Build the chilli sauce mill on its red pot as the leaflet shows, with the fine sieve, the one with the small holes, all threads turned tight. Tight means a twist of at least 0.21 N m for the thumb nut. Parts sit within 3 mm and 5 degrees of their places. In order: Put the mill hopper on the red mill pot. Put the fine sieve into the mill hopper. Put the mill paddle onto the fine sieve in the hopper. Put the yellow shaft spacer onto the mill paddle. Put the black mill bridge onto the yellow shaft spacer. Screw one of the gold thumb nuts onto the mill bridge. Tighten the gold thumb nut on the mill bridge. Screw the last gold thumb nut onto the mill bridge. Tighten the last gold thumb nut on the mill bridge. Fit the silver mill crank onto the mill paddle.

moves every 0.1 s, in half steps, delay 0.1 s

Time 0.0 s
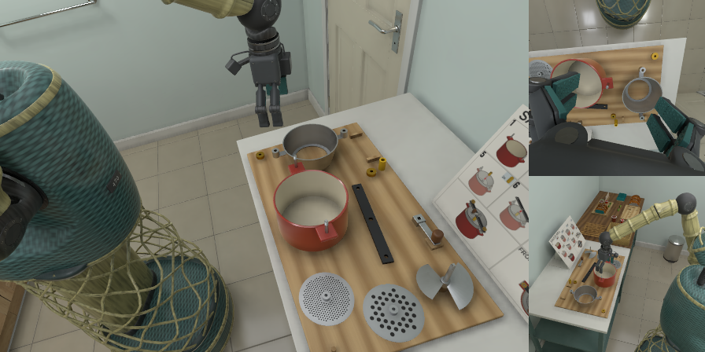C546 R486613411500600500513500599112e398497353

hold
R500486500
R500462500500500500460
R522448497504490500460
R554448496512474499460
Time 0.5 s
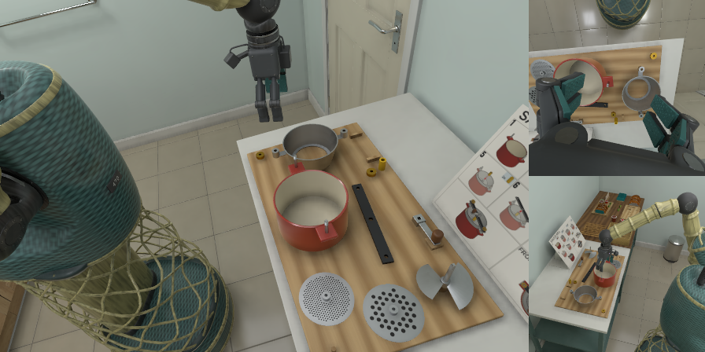C546 R489605411500600502507498600072e397496351

R590470492518460500462
R611502489522450501500
R604536496521452504500
R581562505517460504500
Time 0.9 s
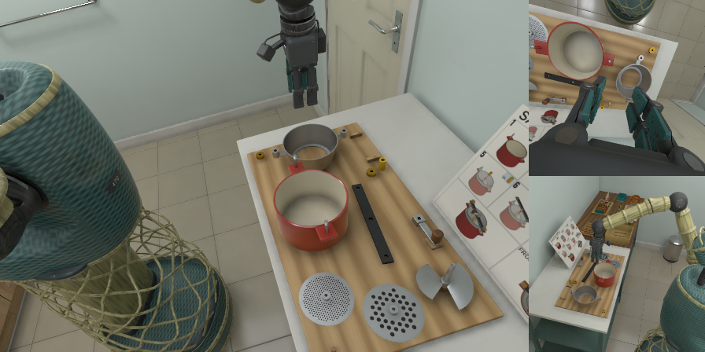C546 R508606409496599515478485596045e417509336

R554578514512470503500e587576470
R534584518510478501500
R520590518506486499500
R510590519504490500500
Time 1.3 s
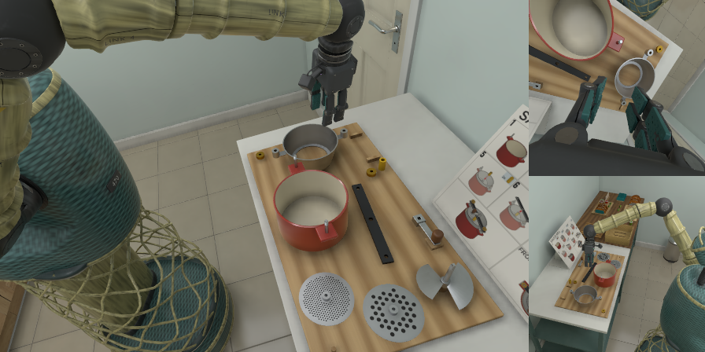C546 R517623412491597521462477590045e432523333

R503590522504494500500
R501590522502496500500
R498588518502496500500
R494582519e529538511
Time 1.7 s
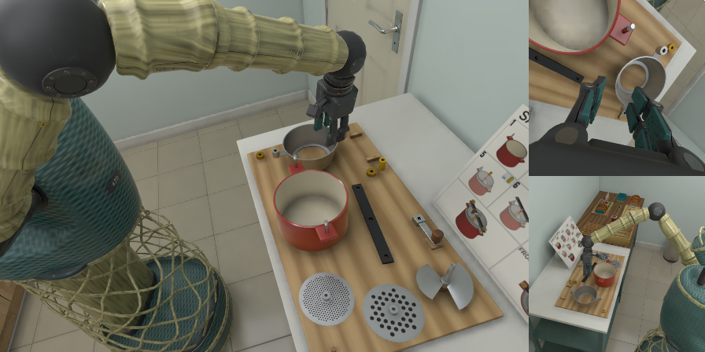C546 R517642417489597522458475587045e440532336

R494568515e523532509
R495550513e517522510
R497528508
hold
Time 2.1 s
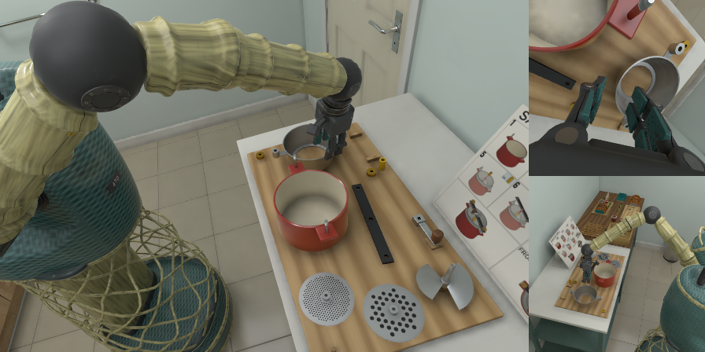C546 R516654420489597522458475587045e444537338

hold
R500500498
hold
R500500500
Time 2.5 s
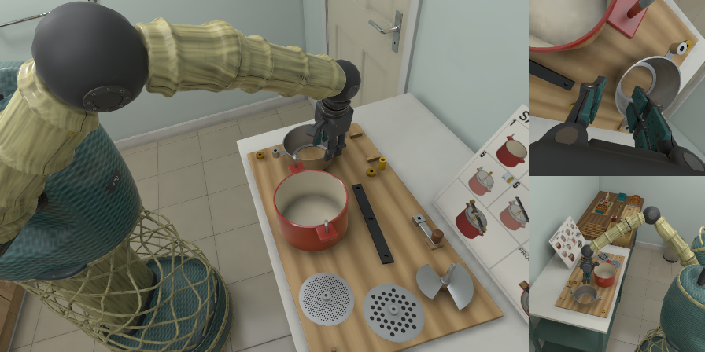C546 R516654419489597522458475587045e444537338

hold
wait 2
R497518508
R494538515500498500500
R494550517
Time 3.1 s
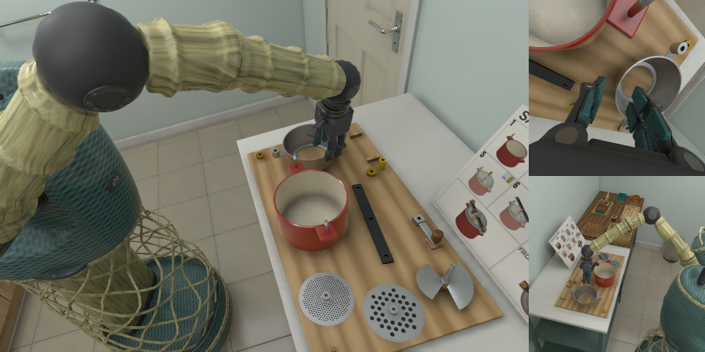C546 R516656420489597522458475587045e445539339

R493550513
R493542511
R495532509
R498516504
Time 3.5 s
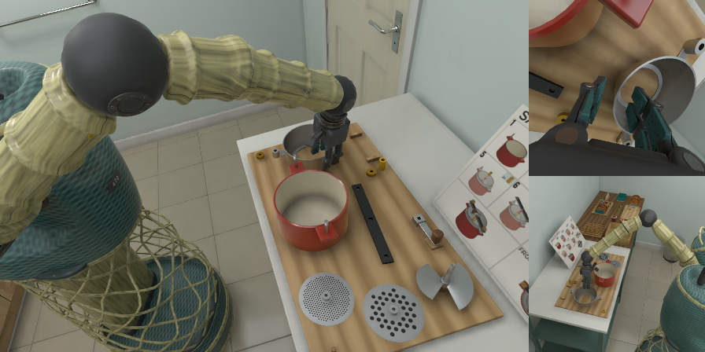C546 R514666423489597522457475587045e448543342

hold
hold
R498500500500500500460
R500500502500500500460
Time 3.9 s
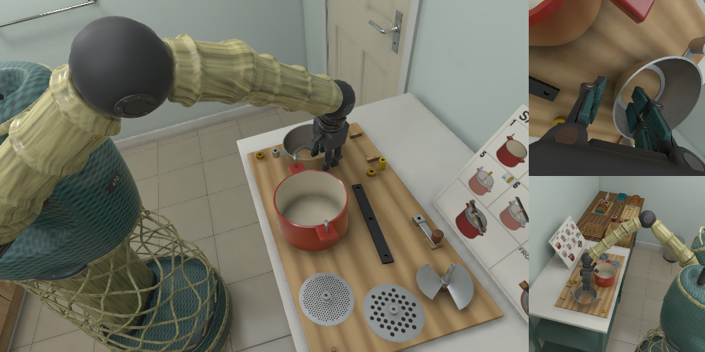C546 R514668423489597522457475587045e448543342

R500500502500500500460
hold
hold
hold
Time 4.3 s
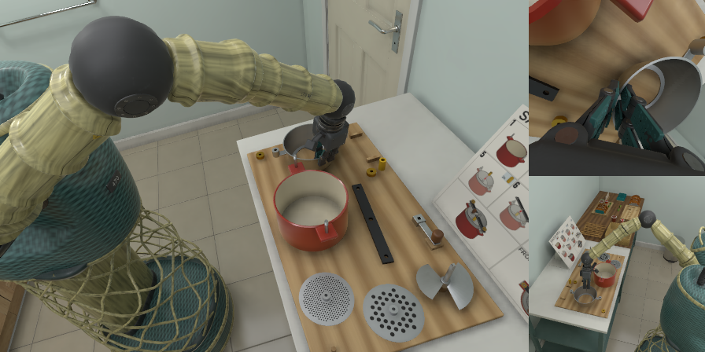C546 R514668423489597522457475587007e448543342

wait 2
R500476500
R500448498
R500416496500496500500
R497394494502492500500e473462475
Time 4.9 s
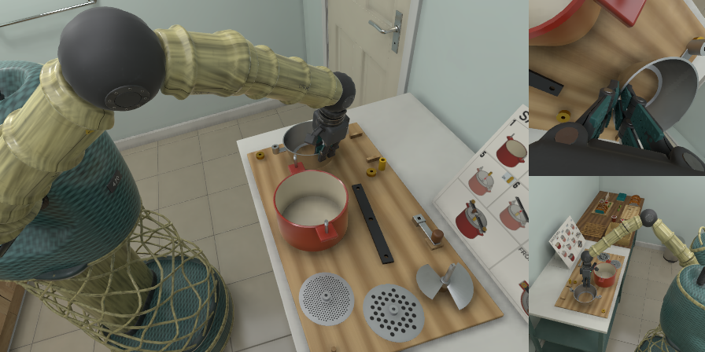C546 R514658423489597521456476587007e445538342

R501388490502486500500e474466467
R502390484502480502500
R503392473502468504500
R504396465502456504500
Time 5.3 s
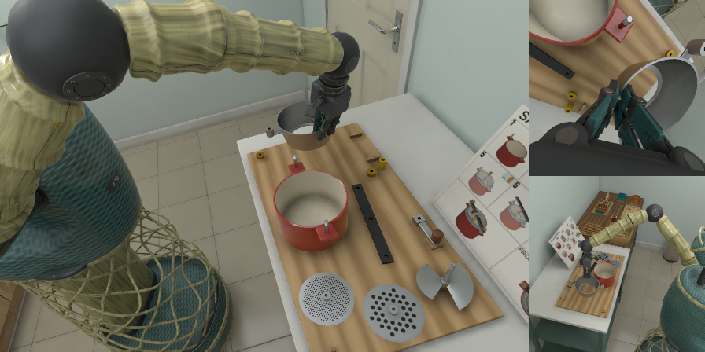C546 R515633418485597518439476576007e440531335

R506412451504440504500
R508432443504428504500
R509456439502424504500e517532456
R509474439500424504500
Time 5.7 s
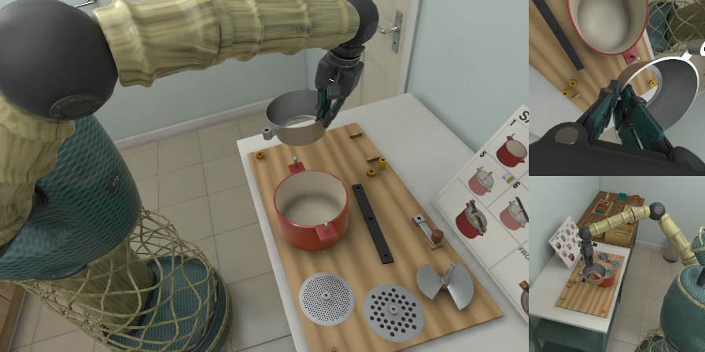C546 R516620406476597509409474534007e440534326

R507490437501422506500
R507504437501422506500
R507524439500424504500
R508546443500428504500
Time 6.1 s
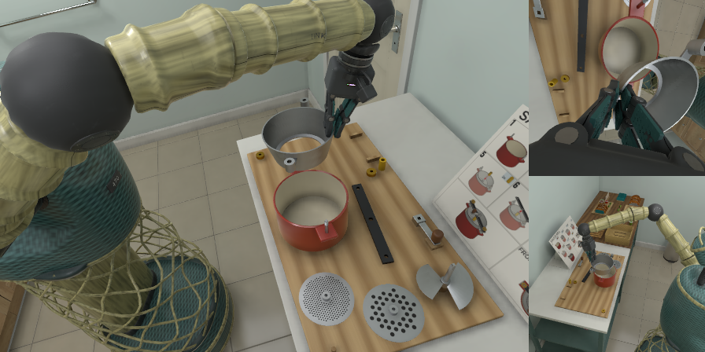C546 R518621395473596495405473485007e443539321

R505566455498446504500e524544477
R505578471498466504500
R502566486498482504500
R500544496500492502500
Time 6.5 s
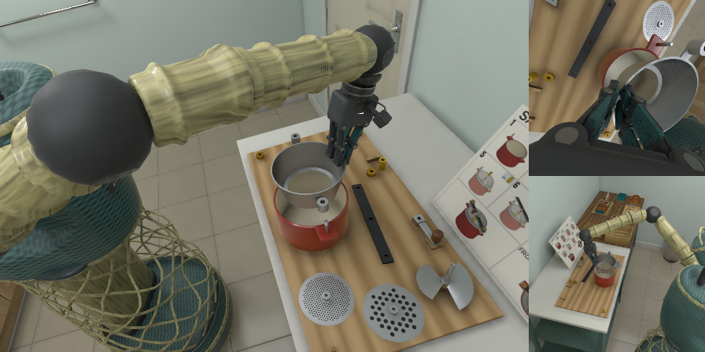C546 R519637387474596487414471458007e447547317

R498518500
R498504500
R500498500498500502500
hold
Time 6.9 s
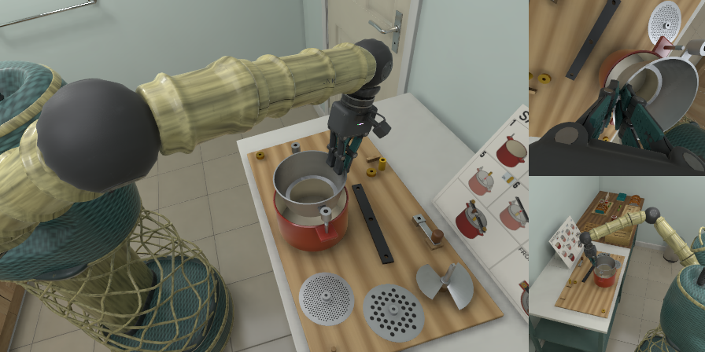C546 R519639387475596487414472458007e448548317

hold
R498496500498500504500
hold
R500496500498500502500
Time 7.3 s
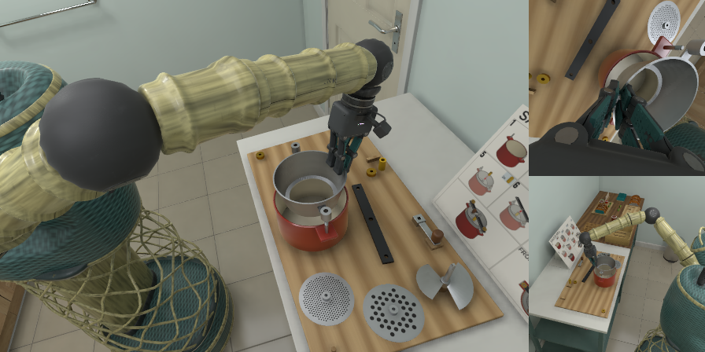C546 R519639387474596487414471458007e448549317

hold
hold
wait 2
R496498502
R494500505500498504500
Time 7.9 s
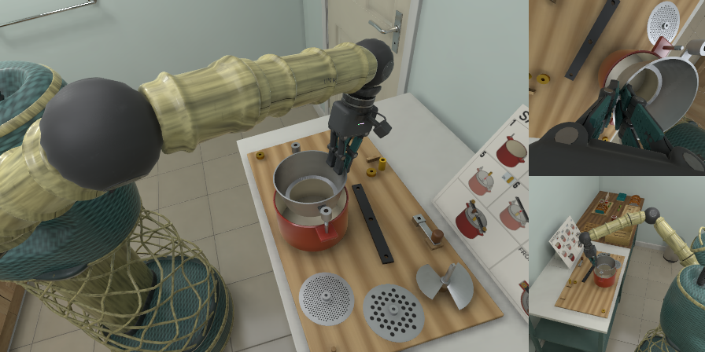C546 R519639387474596487414471458007e448548317

R496508502
R498514500
R500512500
R498508500
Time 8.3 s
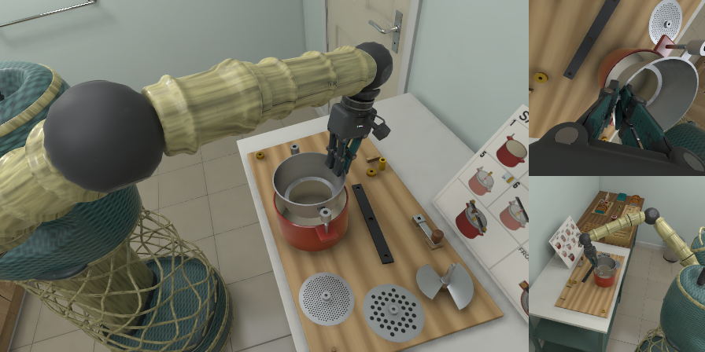C546 R518642388473596487415471457007e449550317

R498506500
R498506500
R500508500
R500508502
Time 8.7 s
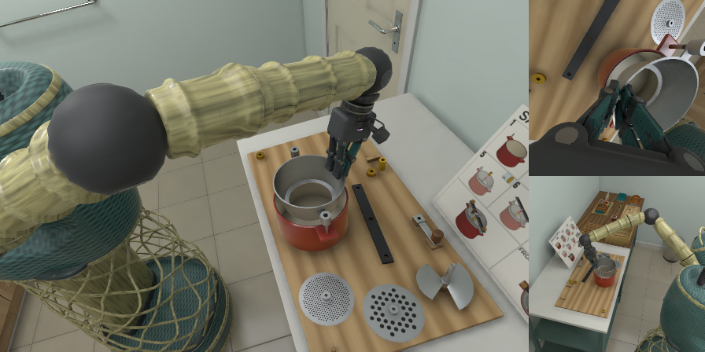C546 R518643388473596487415470457007e449550317

hold
hold
R500496500
hold
R500498500
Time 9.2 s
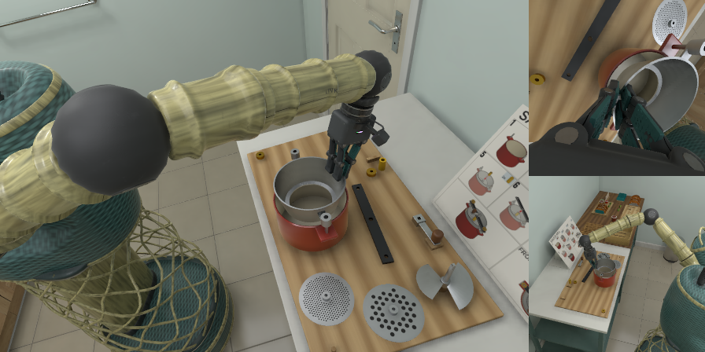C546 R518644388473596487415470456007e450551317

R500510500
R500522500500500500500
R500524500500500498500e505512493
R500522502502500496500
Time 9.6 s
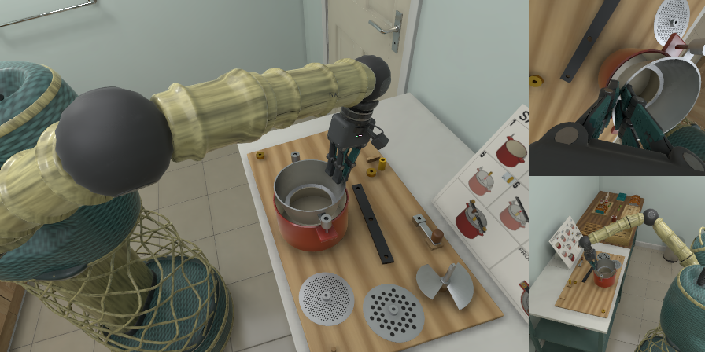C546 R518648388474596487415471456007e450552317

R498514500502500496500
R500510500500500496500
R500504502500502498500
hold
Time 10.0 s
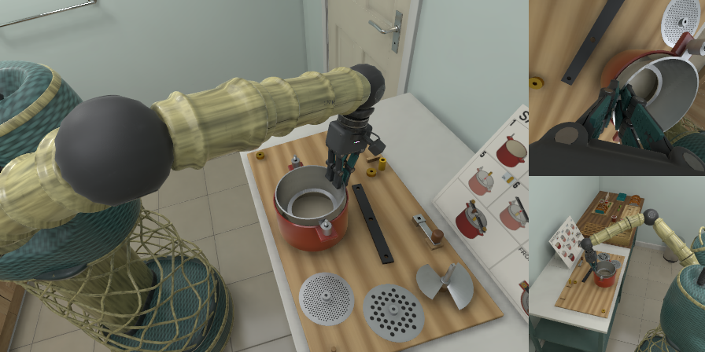C546 R518651388478597489414475456007e450553315

R500498500
hold
R500498500500500498517
hold
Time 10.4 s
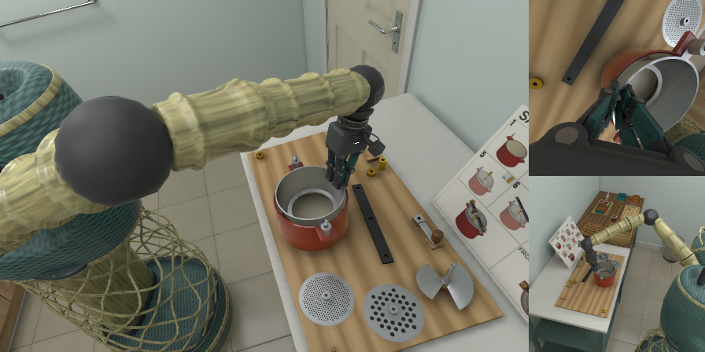C546 R518652388479597489414476456007e450552315

hold
hold
hold
hold
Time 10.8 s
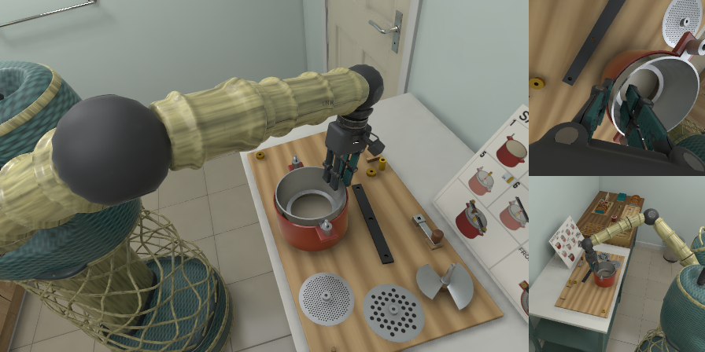C546 R518651388479597489414476456024e450552315

hold
hold
hold
hold
hold
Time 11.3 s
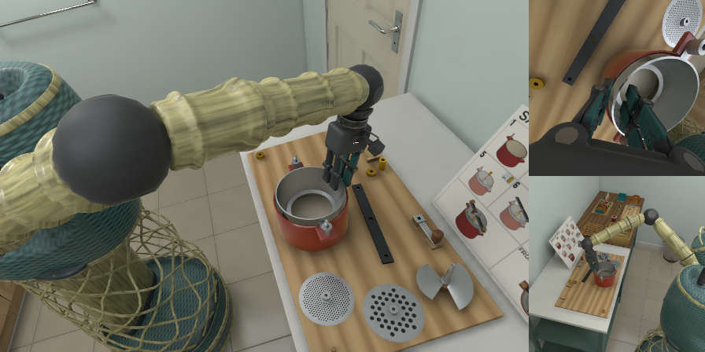C546 R518651388479597489414476456024e450552315

R504476504
R511448505
R512424499
R508420481500500498518e478472484
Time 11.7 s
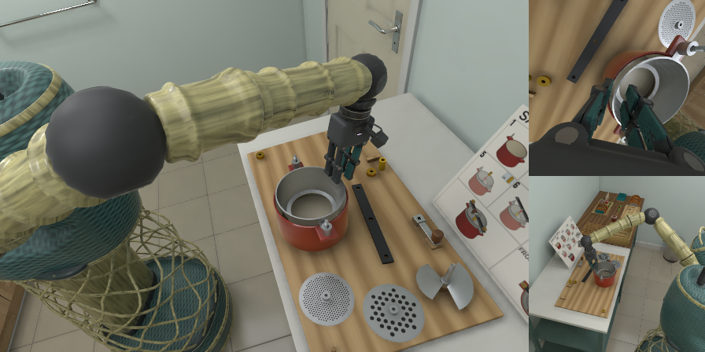C546 R520640388479597489413476456024e448549316

R491444439503500494500e463470438
R474478398507500489500e446472397
R464492377507500489500e436476379
R462494378507500489500e432484379
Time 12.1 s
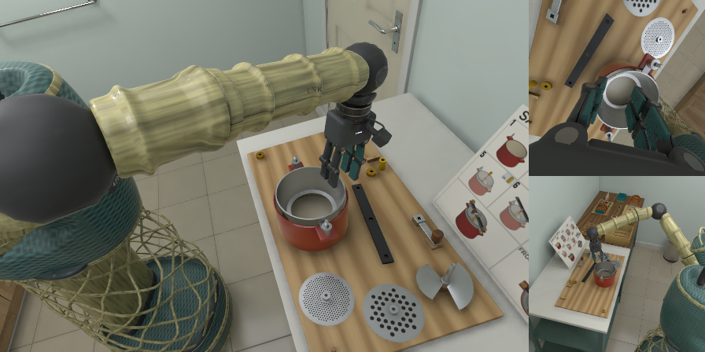C546 R515634366486599493412485455042e438543298

R462494382507500489500e426490382
R462498384507500489500e423498388
R464506383505500489500e423508394
R467518391505498489500e429516404
